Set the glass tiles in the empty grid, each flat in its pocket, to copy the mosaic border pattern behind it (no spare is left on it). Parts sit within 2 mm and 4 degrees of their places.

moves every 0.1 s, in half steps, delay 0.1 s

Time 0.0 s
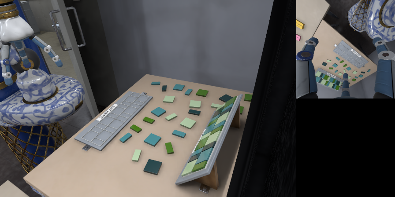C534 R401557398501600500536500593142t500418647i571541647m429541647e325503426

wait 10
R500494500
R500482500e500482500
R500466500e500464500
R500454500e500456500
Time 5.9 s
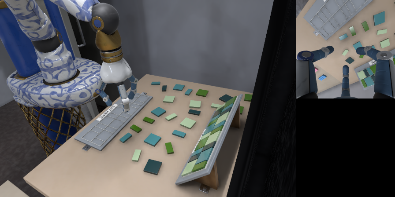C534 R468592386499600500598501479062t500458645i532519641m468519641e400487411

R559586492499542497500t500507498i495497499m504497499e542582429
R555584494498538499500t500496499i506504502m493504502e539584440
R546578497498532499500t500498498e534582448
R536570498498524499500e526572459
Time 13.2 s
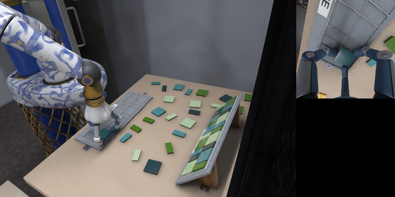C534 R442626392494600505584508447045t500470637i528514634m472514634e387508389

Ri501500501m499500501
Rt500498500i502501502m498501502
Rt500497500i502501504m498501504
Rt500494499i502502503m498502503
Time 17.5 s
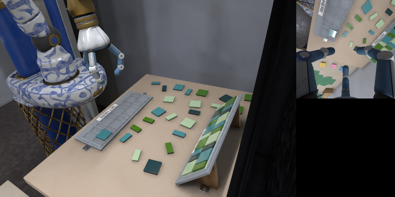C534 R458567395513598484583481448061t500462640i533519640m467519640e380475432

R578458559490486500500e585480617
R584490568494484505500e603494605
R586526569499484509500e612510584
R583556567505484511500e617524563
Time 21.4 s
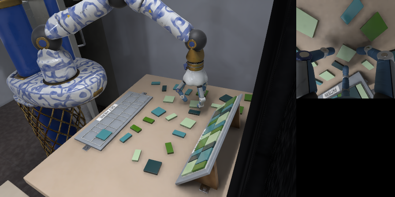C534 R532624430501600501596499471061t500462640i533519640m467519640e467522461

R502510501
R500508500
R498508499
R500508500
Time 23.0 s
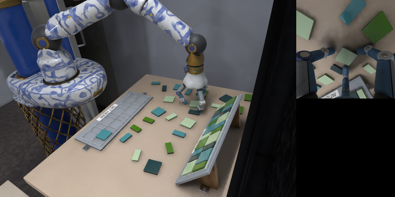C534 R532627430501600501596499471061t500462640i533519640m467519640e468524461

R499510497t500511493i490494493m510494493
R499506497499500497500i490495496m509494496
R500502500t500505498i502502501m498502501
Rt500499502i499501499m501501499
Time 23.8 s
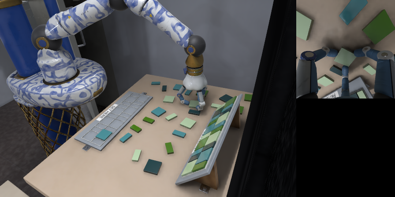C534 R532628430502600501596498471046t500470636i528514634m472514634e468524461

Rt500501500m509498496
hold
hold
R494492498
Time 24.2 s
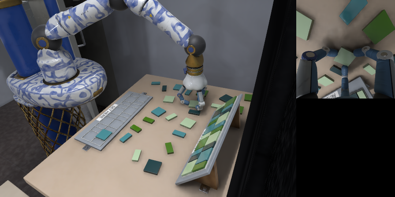C534 R532628430502600501596498471045t500470637i528513634m472513633e468524461

R483482496
R465476491502502501500i491499497m508499497
R444476483502506501500
R419478476501508503500
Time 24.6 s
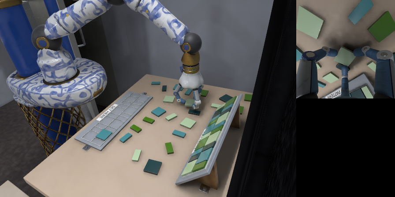C534 R526625428502600502595499470045t500470637i528513634m473513633e466520461

R399480474501510503500
R385484469501510503500
R377488466502512504500
R376492465501512506500t500502499e459448482
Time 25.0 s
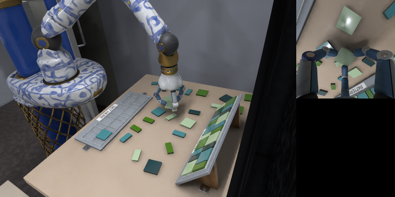C534 R505621422501600502593499463045t500470637i528514634m472513633e458506459

R373494466501512506500e460456480
R373496466501512506500e460460473
R376500465502512504500m509499497e462466467
R385504469502510504500
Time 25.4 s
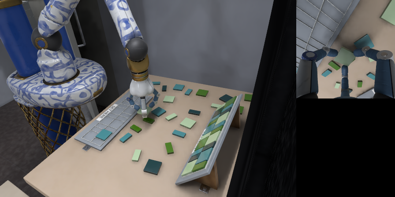C534 R478621415499600503589502455045t500470637i528514634m472513633e449495454

R396506472501510506500
R414506477499508504500m509499497
R432508482501506503500
R455508488501504503500
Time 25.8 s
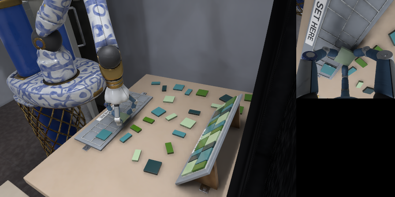C534 R457622409498600503586503449045t500470637i528514634m473514634e442490446

R474508492
R488506496
R494504498
R498502499500502500500
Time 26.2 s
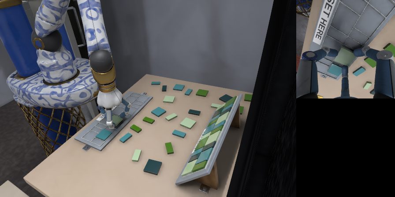C534 R452623408497600503585504448045t500470637i528514634m473514634e440490442

Rm509499497
hold
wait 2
R504504498
R505508496500502500500
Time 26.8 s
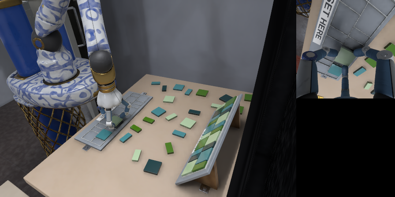C534 R452624408497600504585504447045t500470637i528514634m473514634e441490442

R505510496
R503510499
R500506500
R500504500i490499496
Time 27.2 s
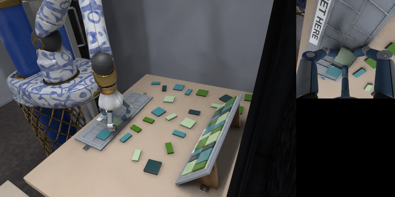C534 R453626407497600504585504447045t500470637i528514634m473514634e442491441

hold
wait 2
Ri495500498m505500498
Rt500499500i499500500m501500500
Ri501500501m499500501
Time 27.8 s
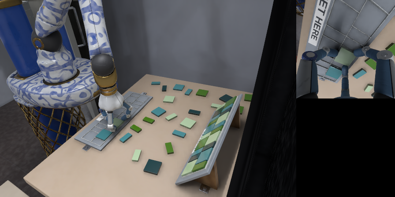C534 R452626407497600504584504447045t500470637i528514634m473514634e442492440

Rt500498500i502501503m498501503
Rt500497500i502501504m497501504
Ri503502504m497502504
Rt500498500i503502504m496502504
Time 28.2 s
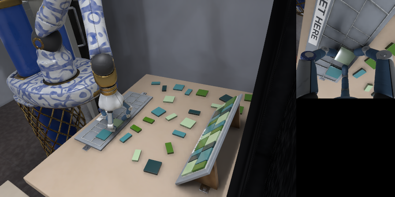C534 R453626407498600503585504447048t500468637i529514636m472514636e442491440

Ri504503504m497502503
Rm500501500
Ri505504504m501500499
R500502500i506504504
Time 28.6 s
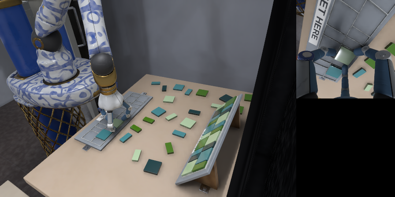C534 R453626407498600504584504447051t500466637i529514638m469516639e442491440

R500500500i507504504m501500498
R500498500i507505504m502499497
R502496501i507505504m502499497
R500494500t500498500i501502500m501500498
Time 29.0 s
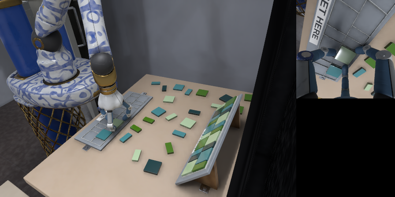C534 R452625407498600504585504447052t500466637i533516641m472515636e442491441

Ri500501499
Ri498500498
Rt500500499i497499496m499501500
Rt500501499i496499495
R502496501t500498502i499501499m497503504
R506488502t500498502m497503503
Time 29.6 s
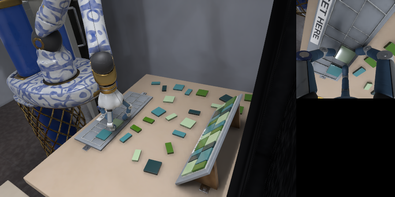C534 R452625407497600504584504447052t500465636i531517637m472515635e441491441

R519482511500498500500
R536478522498496499500
R554478537498492499500t500501499
R572480550499490497500
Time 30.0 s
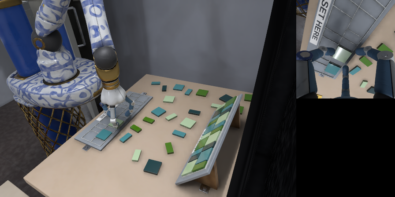C534 R457621409498600503585504448057t500463638i531518638m469518638e441489446

R588486559499490497500t500501500
R598490565499488497500t500500501e522514559
R600496569499488497500e526520557
R602500570498488496500e528524551
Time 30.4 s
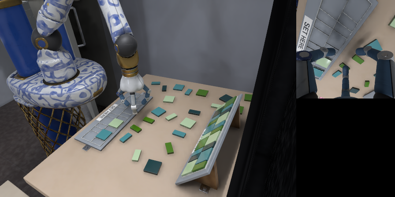C534 R475618422499600502589502455056t500464638i531518638m469518638e444490458

R598506565499488494500e528528544
R592510561501488496500
R575514549499490497500
R559518541499492497500
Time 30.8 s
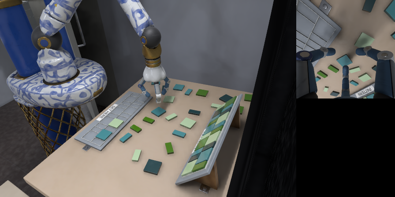C534 R496618436500600501593500463056t500464638i531518638m469518638e451496468

R541520528
R523518516499498497500
R510514507499498497500
R506508502
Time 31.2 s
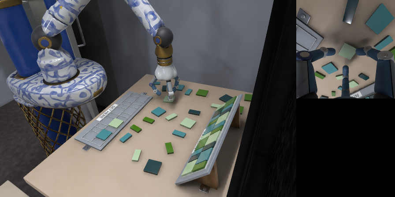C534 R505622443501600501594499467056t500464638i531518638m469518638e455502471

hold
hold
hold
hold
hold
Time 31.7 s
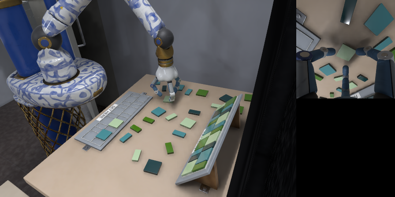C534 R506623443502600501594498467056t500464638i531518638m469518638e456503471

hold
R499508502
R499518502
R499522502
R500520500
R500510500
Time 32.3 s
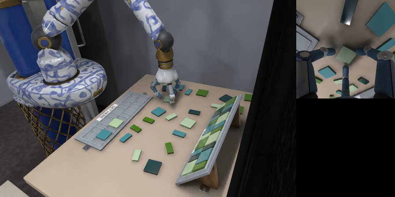C534 R506627444502600501594499467056t500464638i531518638m469518638e457505471

hold
hold
R500504500t500504495i496498494m505497495
R500508500t500511494i491495494m509494495
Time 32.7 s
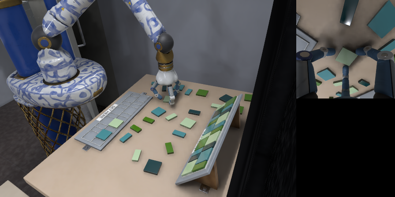C534 R506628444502600501594498467056t500464638i531518638m469518637e457505471

Rt500511496i490494496m510494496
Ri501501501m498501501
Rt500497502i499501499m501501499
R500502500t500495502i495498497m505499497
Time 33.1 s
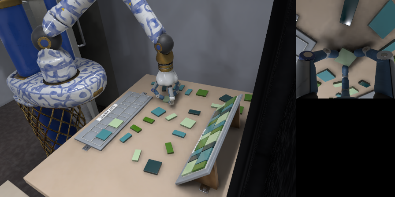C534 R506629444502600501594498467045t500473634i528516635m472515635e458506470

Rt500499501i491495496m509496496
Rt500502499i491495496m509496496
hold
hold
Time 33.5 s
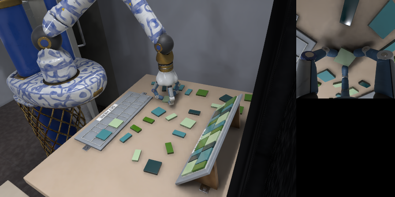C534 R506629444502600501594498467045t500470635i528514633m472514633e458506470

Rt500502500
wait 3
R500502500
Ri491498497
hold
hold
R495492497
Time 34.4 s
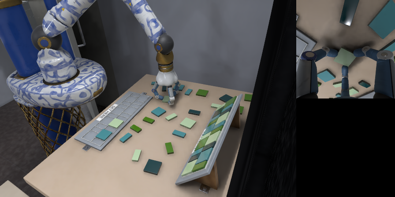C534 R506629444502600501594498467045t500470636i528514633m472514633e458506470

R487482494502502501500
R466474486502504501500
R443470477501508503500i491498496
R415474468502514504500m509498497
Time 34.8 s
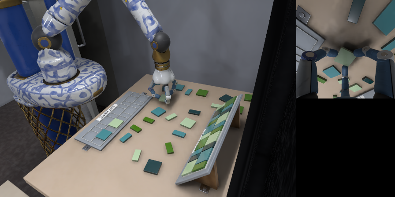C534 R501625441501600501594499465045t500470636i528514634m472514633e455502469

R398480461502516504500e463456477
R390488458501516506500
R394498461501516506500
R410504465501514506500
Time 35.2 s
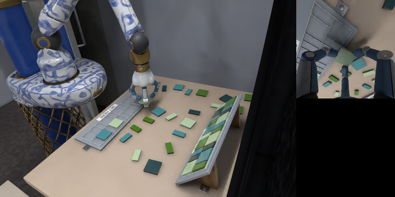C534 R479622433499600503589502455045t500470636i528514634m472514634e447493464

R427508472501512506500
R452510481t500502499
R471510490501504503500
R487508494
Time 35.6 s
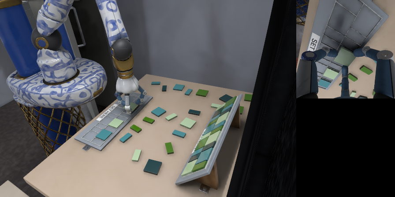C534 R465623428497600504586504448045t500470636i528514634m472514634e444490457

hold
R500502500
hold
hold
hold
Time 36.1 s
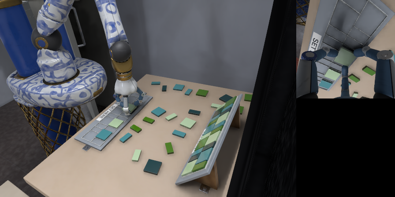C534 R464624427497600504585505448045t500470636i528514634m472514634e444490456

hold
R500502500497500498500
R503504499495500497500
R502506501
R502508501498500499500
